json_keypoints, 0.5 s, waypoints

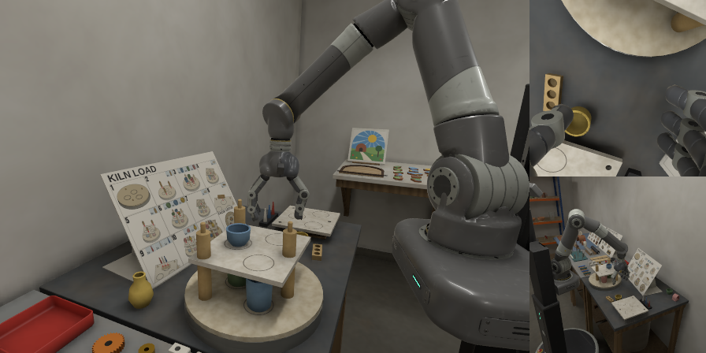R 433 -243 137, 1 7 -100, 100 7 1, 98, tips 0 -62 176, 30 60 178, 0 60 178, -30 60 178. Base. Camera 361 559 441, 13 -96 -24, -99 -14 2
{"arm": {"points": [431.7, -251.7, 256.6, 373.7, -247.4, 136.1, 491.7, -238.8, 137.7], "thumb": [0.0, -61.9, 175.9], "index": [30.3, 59.6, 178.3], "middle": [0.0, 59.7, 178.3], "ring": [-30.3, 59.6, 178.3]}, "base": [0.0, 0.0, 0.000]}

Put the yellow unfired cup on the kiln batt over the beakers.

{"arm": {"points": [366.3, -321.2, 189.6, 306.2, -321.2, 70.0, 422.9, -300.2, 70.2], "thumb": [0.0, -62.0, 175.5], "index": [30.3, 59.7, 178.4], "middle": [0.0, 59.5, 177.9], "ring": [-30.3, 59.7, 178.4]}, "base": [0.3, 0.0, 0.000]}
